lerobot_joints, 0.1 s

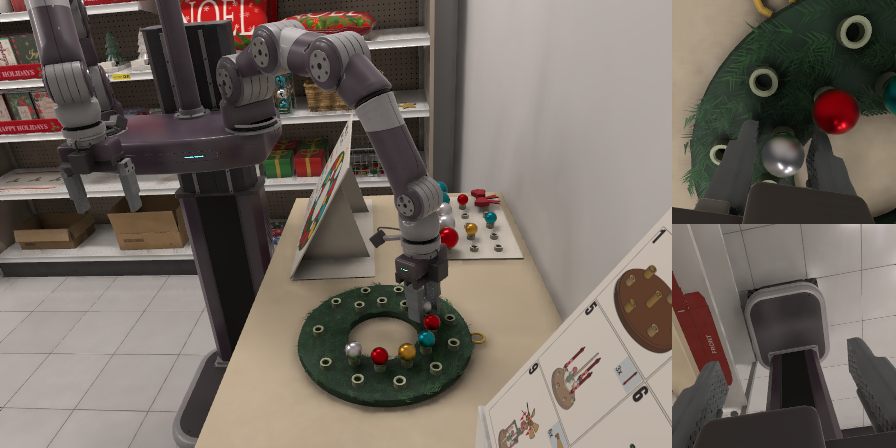R joints -29 10 26 110 0 35 29, 349 -28 262, 0 0 -100, 0 -100 0, 94. L joints 48 64 19 66 1 28 1, 390 555 40, 5 4 -100, 76 -65 1, 40. Torso joints 819. Base. Camera 1136 501 616, -88 -12 -46, -9 99 -8
{"right_j1.pos": -28.9, "right_j2.pos": 9.6, "right_j3.pos": 25.7, "right_j4.pos": 110.1, "right_j5.pos": 0.0, "right_j6.pos": 34.6, "right_j7.pos": 28.9, "right_grip.pos": 100, "left_j1.pos": 48.1, "left_j2.pos": 64.2, "left_j3.pos": 18.7, "left_j4.pos": 65.6, "left_j5.pos": 0.8, "left_j6.pos": 27.8, "left_j7.pos": 1.0, "left_grip.pos": 42, "t1.pos": 819.3, "forward.pos": 0.0, "left.pos": 0.0, "turn_left.pos": 0.0}

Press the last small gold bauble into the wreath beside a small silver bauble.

{"right_j1.pos": -28.9, "right_j2.pos": 9.7, "right_j3.pos": 25.7, "right_j4.pos": 110.1, "right_j5.pos": 0.0, "right_j6.pos": 34.6, "right_j7.pos": 28.9, "right_grip.pos": 100, "left_j1.pos": 48.2, "left_j2.pos": 63.4, "left_j3.pos": 18.7, "left_j4.pos": 66.1, "left_j5.pos": 0.8, "left_j6.pos": 28.0, "left_j7.pos": 1.0, "left_grip.pos": 42, "t1.pos": 819.4, "forward.pos": 0.0, "left.pos": 0.0, "turn_left.pos": 0.0}
